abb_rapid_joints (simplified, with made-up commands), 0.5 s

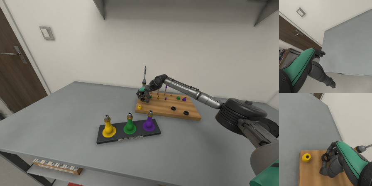R joints 81 51 -71 78 81 -56 -3, 648 -261 47, 1 1 -100, 89 46 1, 16, tips 17 25 106, 17 68 107, 7 44 70, -10 40 62, -21 40 56. L joints 86 66 -39 105 74 -99 30, 507 329 287, 0 0 -100, -100 0 0, 96, tips 15 12 123, 21 -106 124, 4 -106 125, -13 -107 122, -28 -104 102. Torso joints 225. Base. Head -20 23. Camera 154 -33 435, 80 -32 -51, -35 -94 5
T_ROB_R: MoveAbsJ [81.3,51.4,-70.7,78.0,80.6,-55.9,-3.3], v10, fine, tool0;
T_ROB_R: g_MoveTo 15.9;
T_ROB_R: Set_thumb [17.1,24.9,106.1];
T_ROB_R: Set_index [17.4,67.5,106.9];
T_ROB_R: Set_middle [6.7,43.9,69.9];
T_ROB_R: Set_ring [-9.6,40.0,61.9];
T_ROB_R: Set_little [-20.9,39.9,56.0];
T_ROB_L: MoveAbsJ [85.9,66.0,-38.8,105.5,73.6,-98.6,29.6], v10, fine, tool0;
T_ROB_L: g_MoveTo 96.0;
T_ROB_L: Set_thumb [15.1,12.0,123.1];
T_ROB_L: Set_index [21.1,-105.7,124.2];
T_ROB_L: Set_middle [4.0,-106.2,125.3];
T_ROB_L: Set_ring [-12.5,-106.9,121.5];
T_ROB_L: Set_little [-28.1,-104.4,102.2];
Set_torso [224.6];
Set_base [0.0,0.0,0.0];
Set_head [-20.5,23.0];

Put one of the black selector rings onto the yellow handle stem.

T_ROB_R: MoveAbsJ [86.1,52.8,-71.1,95.6,77.3,-62.9,10.3], v300, fine, tool0;
T_ROB_R: g_MoveTo 1.1;
T_ROB_R: Set_thumb [17.1,30.1,104.4];
T_ROB_R: Set_index [18.4,60.5,104.9];
T_ROB_R: Set_middle [6.7,44.0,64.0];
T_ROB_R: Set_ring [-9.6,40.0,57.9];
T_ROB_R: Set_little [-21.2,41.0,51.9];
Set_base [-0.1,0.0,0.0];
